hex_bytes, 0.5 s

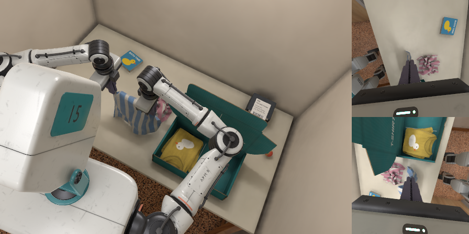R 10 944 526, 6 99 11, -47 13 -87, 3. L -153 945 615, 6 99 11, 46 -13 88, 3. Base. Camera 1179, 9 88 47, 99 -11 0

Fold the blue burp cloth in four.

8097EC73A834802822F7082B8257347CC7F7836F8A800800800
